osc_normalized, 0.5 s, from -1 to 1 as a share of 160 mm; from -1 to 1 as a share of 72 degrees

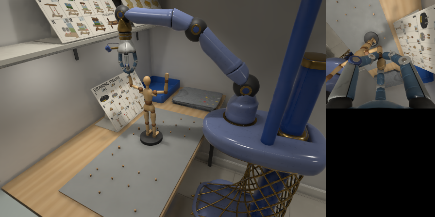R 610 109 1200, -1 6 -100, 48 -88 -5, 11, tips 0 -13 146, 12 7 147, -12 7 146. Base. Camera 81 891 1514, 35 -79 -50, -92 -39 -3

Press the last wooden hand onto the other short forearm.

[-0.004, 0.003, -0.054, 0.000, 0.000, 0.000, 1.00, 0.000, 0.000, 0.000, 0.000, 0.000, 0.000, 0.000, 0.000, 0.000, 0.000, 0.000, 0.000]
